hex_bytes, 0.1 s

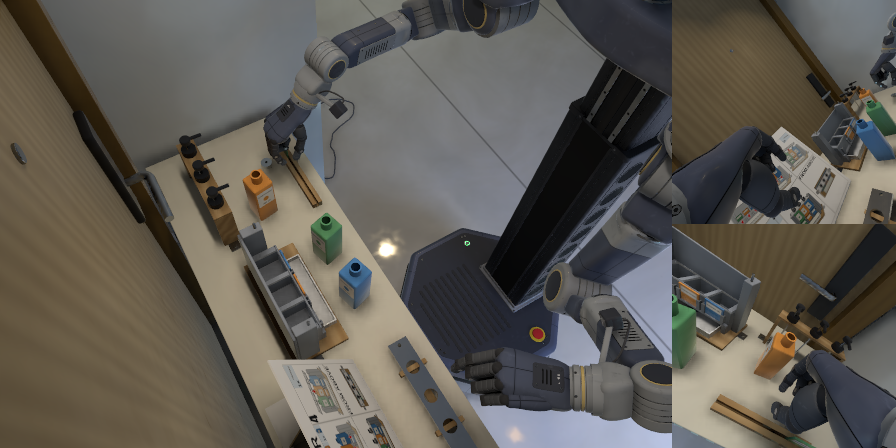R -114 952 715, 3 99 -10, -88 -2 -47, 6, tips 16 31 124, 15 62 125, 6 43 74, -10 40 66, -21 39 59. L 195 803 202, -56 82 11, 80 57 -15, 26, tips 15 -19 124, 15 -75 125, 6 -43 74, -10 -41 66, -21 -39 60. Base. Camera 1058, -1 87 50, 100 1 0

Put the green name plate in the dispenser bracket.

71F7C180F80B8607E9EE1800800800800800800800800800800800800800800800800800800800800800BAD800800800800800800800800800800800800800800800800800800
